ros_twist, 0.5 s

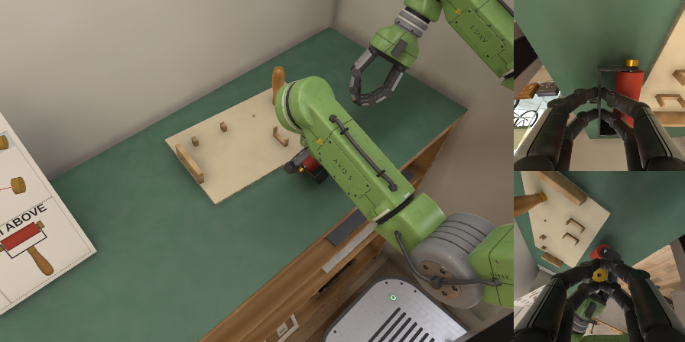R 428 -28 150, 6 57 -82, -86 -39 -34, 0, tips 19 -3 146, 18 6 146, -18 4 146, -18 -5 145. L 390 72 53, -5 -44 -89, 99 -12 1, 0, tips 18 5 146, 18 -7 145, -18 -6 146, -18 6 146. Base. Camera 118 552 712, 44 -41 -80, -67 -74 1

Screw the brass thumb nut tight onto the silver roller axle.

right_twist: {linear: {x: 0.003, y: 0.107, z: -0.031}, angular: {x: 0.00, y: -0.05, z: 0.09}}
right_gripper: {position: 0.000}
right_thumb: {thumb_x: 0.000, thumb_y: 0.000, thumb_z: 0.000}
right_index: {index_x: 0.000, index_y: 0.000, index_z: 0.000}
right_middle: {middle_x: 0.000, middle_y: 0.000, middle_z: 0.000}
right_ring: {ring_x: 0.000, ring_y: 0.000, ring_z: 0.000}
left_twist: {linear: {x: 0.005, y: 0.039, z: 0.013}, angular: {x: -0.66, y: 0.09, z: 0.00}}
left_gripper: {position: 0.000}
left_thumb: {thumb_x: 0.000, thumb_y: 0.000, thumb_z: 0.000}
left_index: {index_x: 0.000, index_y: 0.000, index_z: 0.000}
left_middle: {middle_x: 0.000, middle_y: 0.000, middle_z: 0.000}
left_ring: {ring_x: 0.000, ring_y: 0.000, ring_z: 0.000}
cmd_vel: {linear: {x: 0.000, y: 0.000}, angular: {z: 0.000}}
